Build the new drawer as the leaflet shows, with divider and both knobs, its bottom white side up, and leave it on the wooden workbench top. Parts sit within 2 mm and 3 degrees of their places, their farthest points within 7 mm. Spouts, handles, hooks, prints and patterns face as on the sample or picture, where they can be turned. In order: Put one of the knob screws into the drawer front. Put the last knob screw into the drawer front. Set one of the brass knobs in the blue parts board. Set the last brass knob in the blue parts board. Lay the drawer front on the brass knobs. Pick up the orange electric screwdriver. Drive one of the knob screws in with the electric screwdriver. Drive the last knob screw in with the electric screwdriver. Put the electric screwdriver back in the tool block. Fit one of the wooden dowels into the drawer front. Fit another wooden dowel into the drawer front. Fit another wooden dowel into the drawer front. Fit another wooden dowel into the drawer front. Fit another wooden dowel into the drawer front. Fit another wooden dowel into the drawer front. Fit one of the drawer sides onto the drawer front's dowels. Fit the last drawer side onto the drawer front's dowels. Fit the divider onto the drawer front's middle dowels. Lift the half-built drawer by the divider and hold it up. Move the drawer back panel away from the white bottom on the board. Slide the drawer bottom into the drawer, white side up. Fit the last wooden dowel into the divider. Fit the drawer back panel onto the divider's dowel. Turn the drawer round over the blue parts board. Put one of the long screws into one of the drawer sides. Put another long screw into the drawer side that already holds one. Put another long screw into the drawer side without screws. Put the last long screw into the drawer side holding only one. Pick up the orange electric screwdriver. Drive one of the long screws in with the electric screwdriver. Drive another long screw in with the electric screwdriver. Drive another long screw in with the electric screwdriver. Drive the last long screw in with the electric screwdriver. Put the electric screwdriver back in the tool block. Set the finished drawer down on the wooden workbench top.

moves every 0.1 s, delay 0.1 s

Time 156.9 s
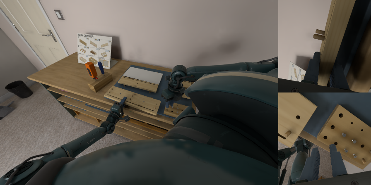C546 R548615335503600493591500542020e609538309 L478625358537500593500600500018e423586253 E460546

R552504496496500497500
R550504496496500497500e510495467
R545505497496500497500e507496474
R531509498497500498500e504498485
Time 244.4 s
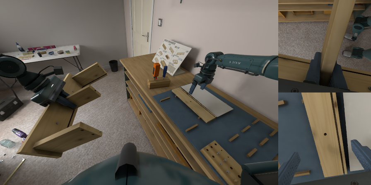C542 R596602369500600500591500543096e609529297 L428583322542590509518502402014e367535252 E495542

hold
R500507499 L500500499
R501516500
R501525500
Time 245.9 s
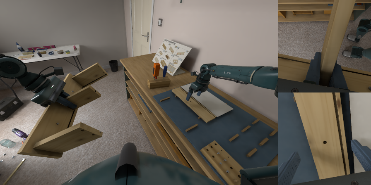C542 R596618369500600500590500543096e607536299 L428583322542590509518502402014e367535251 E495542

hold
hold
R502509500500501499500
R503518500500502499500
R503521500500502499500
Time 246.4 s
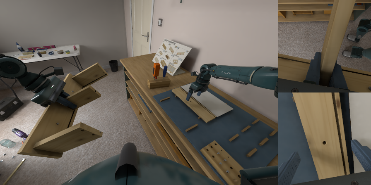C542 R596619369501600500591499542096e607537300 L428583322542590509518502402014e367535252 E495542

R503520501
R502517500
R500514500
R500508500
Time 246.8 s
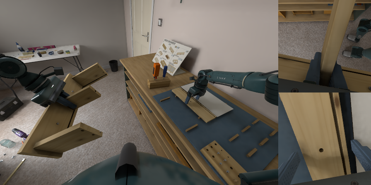C542 R597628369502600500591499541096e605542301 L428583322542590509518502402014e367535251 E495542

hold
R500500500
R500500499500500500460
R500500499500500500460
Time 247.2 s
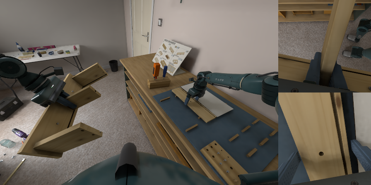C542 R597630369502600500591499541096e604543302 L428583322542590509518502402014e367535251 E495542

R501500500500500500460
R500500500500500500460
R500500500500500500490
R500500500500500500490
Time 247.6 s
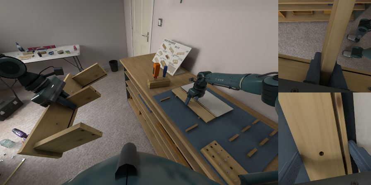C542 R597630369502600500591499541084e604543302 L428583322542590509518502402014e367535251 E495542

R500500500500500500490
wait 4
R499491499
R495484496
R483485489
R470491482e507485494 Le500501500
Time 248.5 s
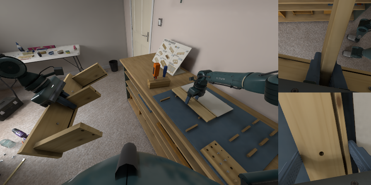C542 R596627369502600500591499541084e605541301 L428583322542590509518502402014e367535251 E495542

R464495478e505485495
R461497477500499501500
R462499477
R462499477
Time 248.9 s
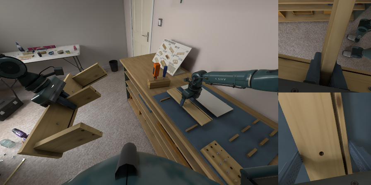C542 R581624361501600501591499541084e608535299 L428583322542590509518502402014e367535252 E495542

R462498477499500501500
R462499477
R467500480500499501500
R474501484500499501500
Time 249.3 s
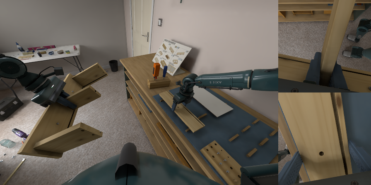C542 R565624351500600500591500541084e606534300 L428583322542590509518502402014e367535251 E495542

R484505490
R493508495
R498510498e498509502
R500509500e501511500 Le500497499
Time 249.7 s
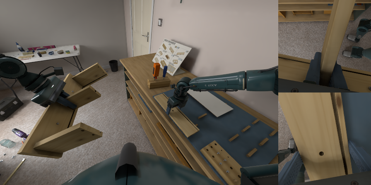C542 R557627346500600500591500542084e604534301 L428583322542590509518502402014e367535251 E495542

R500505500
R501501500500500500519
hold
R500500500
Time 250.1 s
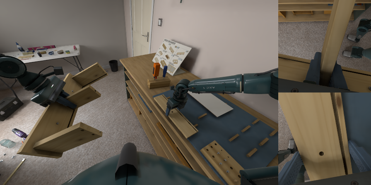C542 R557629346500600500591500542088e604537301 L428583322542590509518502402014e367534251 E495542

hold
hold
hold
R500491499
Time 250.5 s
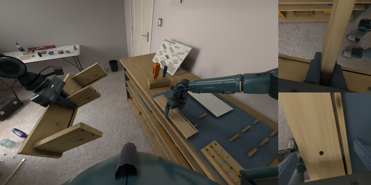C542 R557629347500600500591500542103e604537302 L428583322542590509518502402014e367534251 E495542

R501481499501499500500
R506468501502497500500
R512459502504494499506
R519455504506490498500
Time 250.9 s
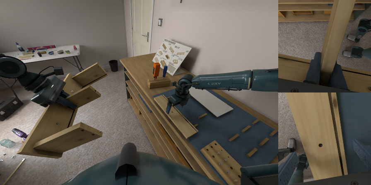C542 R558619347500600502589499545104e607534299 L428583322542590509518502402014e367534251 E495542

R524456506508487496500
R526461507509488494500e516483479
R526468508509490493500
R524479509509494491500
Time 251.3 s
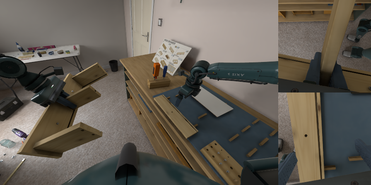C542 R568601349505599514580487559109e615526290 L428583322542590509518502402014e367534252 E495542

R523489510509499489500
R522498511509502487500
R522502511509504485500
R521504511509505485500
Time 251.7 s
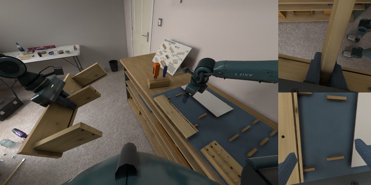C542 R578597354522594527575466557109e617524287 L428583322542590509518502402014e367534251 E495542

R521504511509506485500e495506508
R520504512509506485500e495509509
R521505511509505485500e494512510
R520505510509505485500e493511510
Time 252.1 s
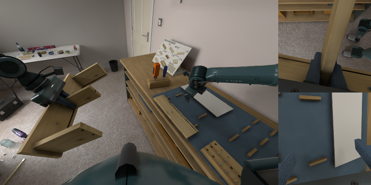C542 R587599359545582536569443545109e614526290 L428583322542590509518502402014e367534251 E495542

R519506510509505485500e489510513
R519506510508506484500e488509514
R520506510507506484500e486508515 L500497500
R519506509507506485500
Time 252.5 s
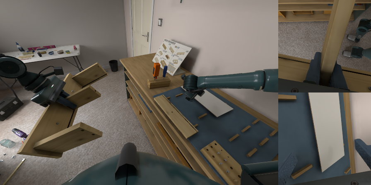C542 R596601363566564540556423531109e610531296 L428583322542590509518502402014e367535251 E495542

R518506509507506484500
R518506509507506484500
R518506508507505485500
R517507508507505485500
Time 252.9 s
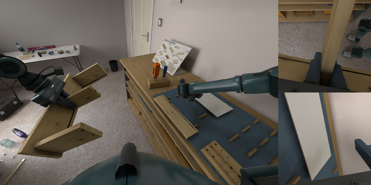C542 R604604367582542539538409518109e603536302 L428583322542590509518502402014e367534251 E495542

R515509507506505486500
R509513504504503491500
R504516501
R501511499
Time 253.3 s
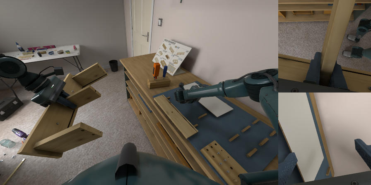C542 R609609369589525537523403510109e596543307 L428583322542590509518502402014e367534251 E495542

R500504500500500500500
hold
hold
hold
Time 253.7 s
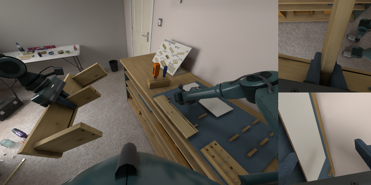C542 R609611370590524537522403510109e595545308 L428583322542590509518502402014e367534251 E495542

R504506500
R507512502501500499500
R509516503
R509516503
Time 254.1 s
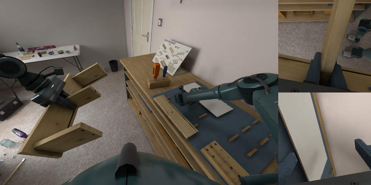C542 R611614370590523537521403509109e594547308 L428583322542590509518502402014e367534252 E495542

R510511503
R510505504
R510502504
R510501504
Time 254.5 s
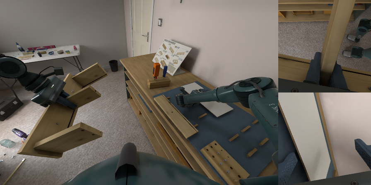C542 R615618372590523537521403509109e593551308 L428583322542590509518502402014e367534252 E495542

R509500504
R509499503
R506500502
R502500500500500500460
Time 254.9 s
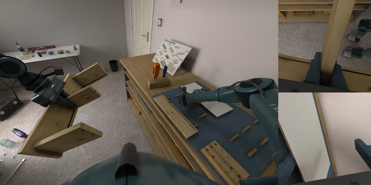C542 R619618374590523537521403509109e594551307 L428583322542590509518502402014e367534251 E495542

R500500500500500500460
R499500500500500501460
R499501499500500501460
R499501499500500502460
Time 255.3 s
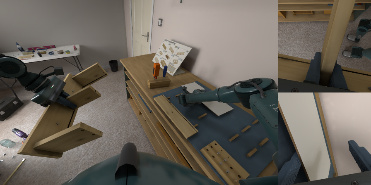C542 R619618374590524537522403509083e594551307 L428583322542590509518502402014e367534251 E495542

R499501499499500502460
R499501500499500502460
R499501499500500501460
R499501499500500501460
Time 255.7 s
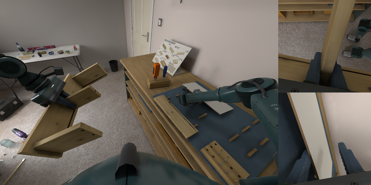C542 R618619374589527537524404510047e595551307 L428583322542590509518502402014e367534252 E495542

R499502499499500502460
R500501499499500502467
R500501499
R499501500500500501500
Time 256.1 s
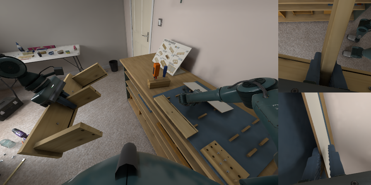C542 R618620373588529537526404511011e595550307 L428583322542590509518502402014e367534251 E495542

R499501500499500502500
R498502499
R499503499499500502500
hold
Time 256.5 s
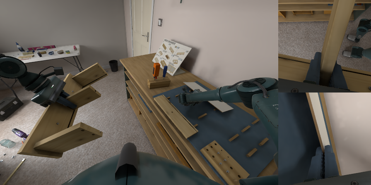C542 R618620373588529537527404511003e595550307 L428583322542590509518502402014e367534252 E495542

hold
R500493499500500501500
R500483500500500500500
R501471500501500498500
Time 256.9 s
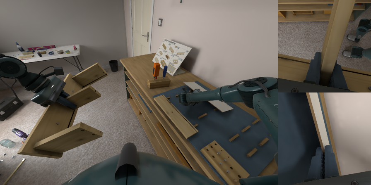C542 R617618373588530537527405512003e596550306 L428583322542590509518502402014e367534251 E495542

R501466500502499496500
R500465500502497497500e510476495
R499467501500494499500
R497473502498490502500
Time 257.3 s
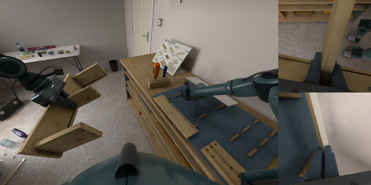C542 R617604373588527540524404511003e600541305 L428583322542590509518502402014e367534251 E495542

R496478502496486505500e526485479
R495480501495484506500e530490473
R494481501495484507500
R493481501495484507500e526495470
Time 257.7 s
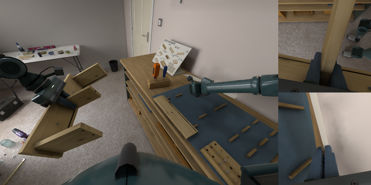C542 R615595374575537555528407524003e611534296 L428583322542590509518502402014e367534252 E495542

R493480502496484507500e523498471
R494481501496484507500e521498470
R493481501495484507500e518502472
R493481500495485507500e516505473
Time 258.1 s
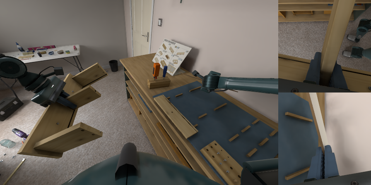C542 R612587375554550567531413539003e621531282 L428583322542590509518502402014e367534251 E495542

R493480500495484507500e513501475
R493480500495484507500
R493481499495484506500
R493481499496484506500
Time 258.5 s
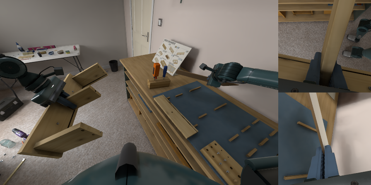C542 R609580375531561573529421554003e627532271 L428583322542590509518502402014e367534252 E495542

R492482498496484506500
R489482497497485506500
R486483496498484505500
R483485496499484505500
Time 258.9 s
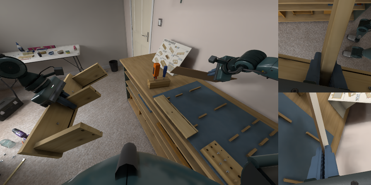C542 R605572374507568573522427565003e630532265 L428583322542590509518502402014e367534251 E495542

R481486495500484504500
R479487494502484504500
R475488493503484504500
R472491491504484504500
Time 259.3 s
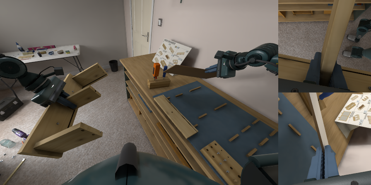C542 R596566372484567572510428569003e630533262 L428583322542590509518502402014e367534251 E495542

R470492491505484503500
R468493490506484503500
R465493489507484503500
R463494488509485503500
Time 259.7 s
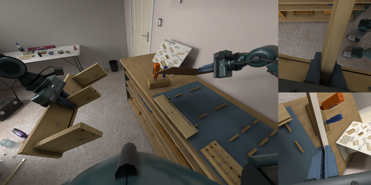C542 R582563368464561571497423564003e631534260 L428583322542590509518502402014e367534251 E495542

R462495488509485503500
R462496487509484502500
R462495487509483502500
R462495487508484502500e497495506
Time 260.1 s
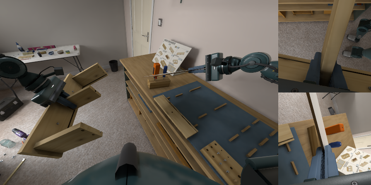C542 R565562363446550567485416551003e631535260 L428583322542590509518502402014e367534251 E495542

R462495487507484502500
R464493487507483502500
R465495486506482502500
R466494486506483501500
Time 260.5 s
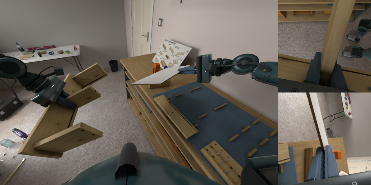C542 R549559358429543556476410537003e630533264 L428583322542590509518502402014e367534251 E495542

R466493486505483500500
R467492486505482500500
R467493486504482501500
R469493487503482500500
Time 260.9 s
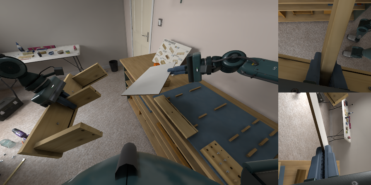C542 R534557352416539537467408523003e627533272 L428583322542590509518502402014e367534252 E495542

R469492486503482500500e487495523
R470492486504482500500
R471492486503482500500
R471492486503482500500
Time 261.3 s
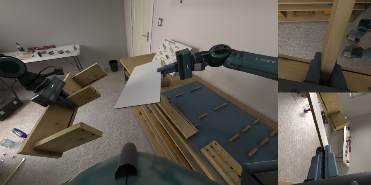C542 R520553347409539515462408509003e622531282 L428583322542590509518502402014e367534251 E495542

R471492487503483500500
R473494488503485500500
R476497489502488500500
R480500492501493500500
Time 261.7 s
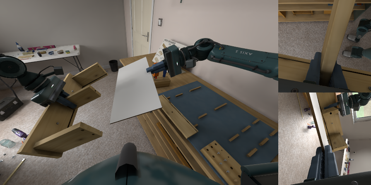C542 R508551342409540494460408495003e614531292 L428583322542590509518502402014e367534251 E495542

R484503495500497500500e490496509
R491503498e494496505
Re498500502
hold
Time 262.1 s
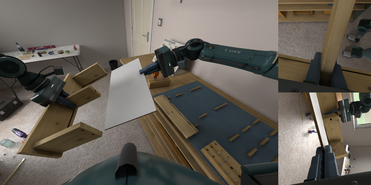C542 R502552340409541490460409493003e609530297 L428583322542590509518502402014e367534251 E495542

R501499499
R500499499
R497500500501500500500
R493501500502500500500
